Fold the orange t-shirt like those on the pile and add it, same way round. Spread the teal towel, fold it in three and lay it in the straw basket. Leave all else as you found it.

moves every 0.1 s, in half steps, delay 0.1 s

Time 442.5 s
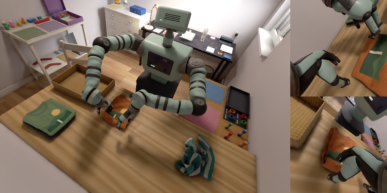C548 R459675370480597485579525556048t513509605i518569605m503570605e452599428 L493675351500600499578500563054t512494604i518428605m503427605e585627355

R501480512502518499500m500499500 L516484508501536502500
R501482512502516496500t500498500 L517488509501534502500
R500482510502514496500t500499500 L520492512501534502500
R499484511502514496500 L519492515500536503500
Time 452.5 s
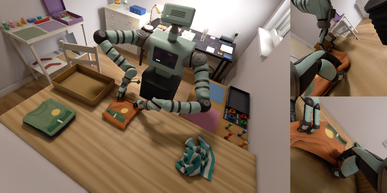C548 R481692414492599487449485416015t514531601i517555604m504563604e442609467 L513693392489599508581514443018t514471601i518443604m504437604e608650379

R500500500498500501500t500498501i500498500m500495500 L500500503t499512503i500493502
R500500500t499495502i500501501 L498498504501500502500t500503501i500499501
R497500500t499494502i500503501m500499501 L498500504t500498500i500501500m500500501
R499500498498500501500t499492502i500504501 L498500504501500502500t500491499i500506499m500501500
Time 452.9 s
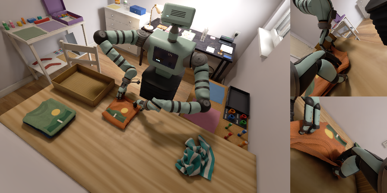C548 R480692414492599486449484416012t514531602i517552603m504558604e442610467 L513692393487599509581516443033t513483605i518437606m504438605e608651379

R499500498t499491502i500506501m500500501 L498500504t501484496i500511497m500504499
Rt499495502i500503502m500500501 L498500504501502502500t501484496i500511498m500504499
R497500500498500501500t500501501i500502501m500501501 L498500504t502481494i499513497m500507499
R499500498t501510498i500497500m500499500 L498500504501500502500t502485495i499511497m500507499
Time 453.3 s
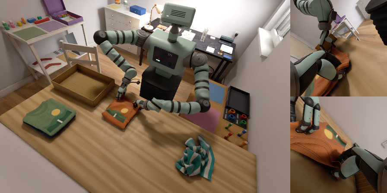C548 R480692413491598485449482416020t513523604i517555605m504557604e442610467 L512693393486599510580517442012t514468602i518447604m504441604e608652379

R499500498t502519494i500491497m500495499 L498500504i500510497m500507499
R499500498498502501500t502522491i500487496m500493498 L498500504501500502500t501489496i500511497m500506499
R499500498 L498500501502500503500t501488495m500506499
R499500498498500501500t501512495i499491497m500495499 L498500501t501487495i499511496m500506499
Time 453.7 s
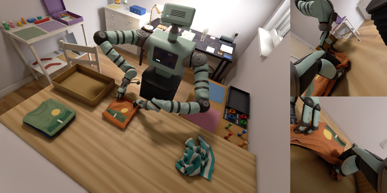C548 R479692412489598483449480417002t514537600i518550603m504553603e442611466 L511692394484598511580520443004t514465601i518449604m503446604e608653380

L498500504t501486494i499512495m500507498
R498500501t501512495i499490496m500496499 L498500504503500500500i500513495
R499500498497500500500t502513495i500489496m500495499 L498500504i500513495
R498500497i500488496 L498500504501500502500t501485493
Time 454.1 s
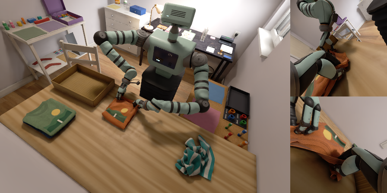C548 R479692412489598482449479417001t513538601i517550604m503552603e442611467 L511692394483598513579521443003t515464602i518449604m503448604e607654380

R499500498498500501500t502513494 L498500504i499513495
R497500500t502514494i499487496m500495499 L497500502501500502500
Ri499487495 Lm501506498
Rt502515493m500495498 L500500503i499514495
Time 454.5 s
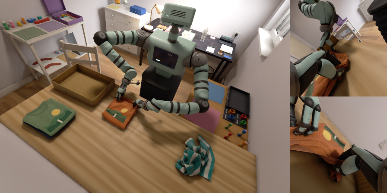C548 R479692411488597481449478417000t513537602i517549604m503551604e442611467 L510692395482597513579522443003t515464602i518449604m503448604e607654380

Ri500486495m500494498
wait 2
Rt502516492m501494498 Lt501484493
Rt502517492
R500498500i498487494 L500498500
R500492500 L500490500499498498500i500515494m500506498
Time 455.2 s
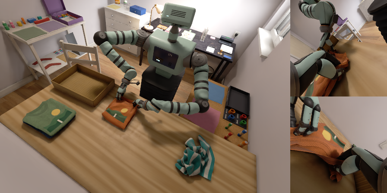C548 R479692411488597481449478417000t513537602i519548605m504550604e442611467 L510692395482597513579523443003t514464602i517449605m504449604e607654380

R499482498503500498500m500494498 L499480498498498497500
R498472497505500496500e502470509 L498470497498498497500
R496464495505500496500e505464509 L498464497496498495500
R498462497506500498500 L498460497496498495500
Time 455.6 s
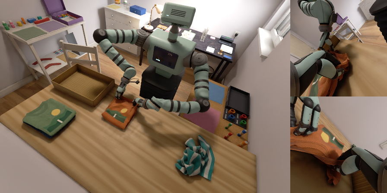C548 R478688410490598483449481416000t512537602i517548605m504549604e442608468 L510688394484598511580520444002t514464602i517449605m504449604e607651379

R499464496506500498500i500486494 L499464498496498495500
R498466494505500496500 L499466496496498495500
R499472496503500498500 L499472496498498497500
R499478498502500499500 L499478498499498498500
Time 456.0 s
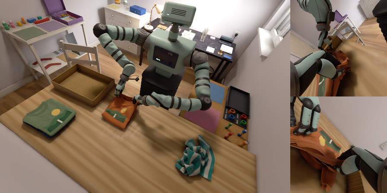C548 R478681409492599487448485416000t512538602i518547604m503549604e442601471 L509681392487599509582515445002t514464602i517449605m504449604e605644377

R500486500502500499500 L500484500
R501492502 L501492502499500498500
Rt504517492
hold
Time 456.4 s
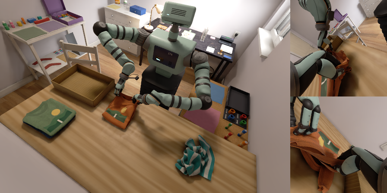C548 R477678409493599488448486415000t512538602i518547604m503549604e442598472 L509678392489599508582514445002t514464602i517449605m504450604e604642377

hold
Rm500494497
hold
R502502503502500499500 L502502503
R504510505505500496500 L502510506
R504518505508500497500 L503520508500502500500
R503524508509500495500 L505526506
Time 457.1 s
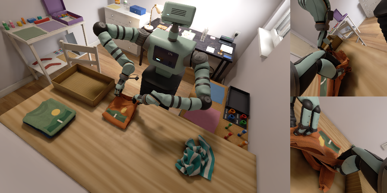C548 R478680409494599490448488415000t512538602i518547604m503549604e442599472 L509680392489599508582514445002t514464602i517449605m504450604e604642377

R503528508511500494500 L505528509500502500500
R503528508511500494500 L505528509
R503524508509500493500 L503524508500502500500
R505522506508500494500m501494498e504508489 L503520508
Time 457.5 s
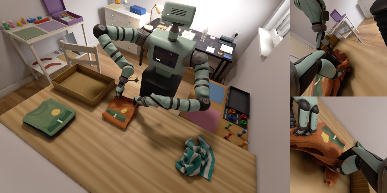C548 R478686411498600498448497415000t512538602i518547604m503549604e442602470 L510687394489599508582514444002t514464602i517449605m504450604e605646378

R504516505505500496500 L505516506500502500500t501483492
R502510503503500498500 L502510503
hold
R501500504503500500500 L502500503
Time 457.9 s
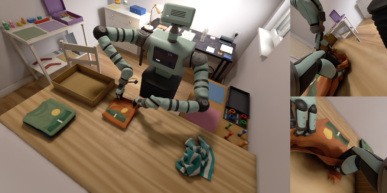C548 R479691411502600502448503415000t512538602i518547604m504549604e442603469 L510691395489599508581514443002t514464602i517449605m504450604e605650378

hold
R501498502500500500500 L501498502
hold
hold
hold
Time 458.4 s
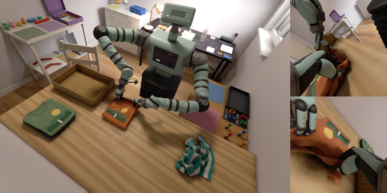C548 R479691412502600503448504415000t512538602i518547604m504549604e442603469 L510691395489599508581514443002t514464602i517449605m504450604e605650379

Rt503516493i499488495
Rt503514494i499489496m500495498
R502498503t503509497i499492497m500497499
R502498503502500499500t502498500i500499499m499500500
R504498505t501487502i500507501m500505501
R505498506t501490502i500504501m500502501
R503498508t501486502i500510501m500508501
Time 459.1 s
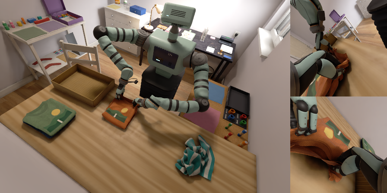C548 R479691412502600504448505415006t513531604i518550605m503551605e442603469 L510691395489599508581514443002t514464602i517449605m504450604e605650379

R503496508502500499500t500495500i500504500m500504500
R505496509t500493500i500510500m500509500
R506496508t500499500i500504500m500504500
R506496508t500494500i500509500m501509500
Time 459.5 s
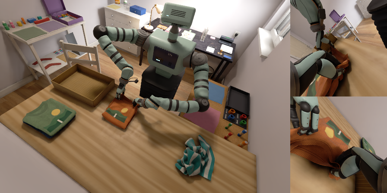C548 R480690414503600505448505415023t513522604i518558605m503558605e442603469 L510691395489599508581514443002t514464602i517449605m504450604e605650379

R506496511502500499500t500497500i500505500m501505500
R506496511t500492500i500507500m501510500
R506494511t500497500i500501500m500505500
R506494511t500492500i500504500m500509499
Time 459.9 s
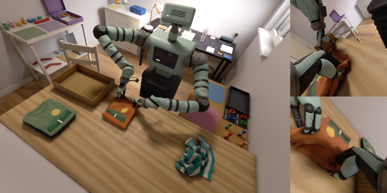C548 R481690416503600505448506415036t513517605i518565605m504566605e442602470 L510691395489599508581514443002t514464602i517449605m504450604e605650379

R506492511502500499500t500490500i500508500m499512499
R507480515m499506500
R506468518t500498500i500501500m499497501
R503470510498500501500t500497500i500502500m500497501
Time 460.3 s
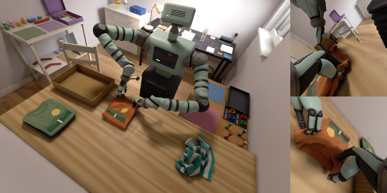C548 R482687418504600506448507415053t513508605i518572605m503576605e442601471 L510691395489599508581514443002t514464602i517449605m504450604e605650379

R497476500497500502500
R491480489495500504500t500497500
R487482480495498504500i500502500m500501500
R484486472495498504500
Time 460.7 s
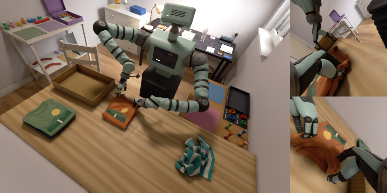C548 R481682417502600503448504415054t513506605i518573605m503573605e441598473 L510691395489599508581514443002t514464602i517449605m504450604e605650379

R482490471
R483494475497498502500
R488496481
R494498492
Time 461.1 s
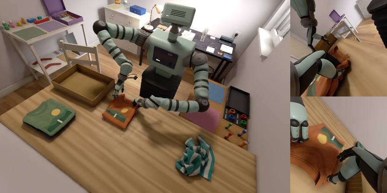C548 R477681411500600501449501414055t513505605i518574606m503573605e441597474 L510691395489599508581514443002t514464602i517449605m504450604e605650379

R499498498
hold
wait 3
R501502504498500501500
R501510504e499504496
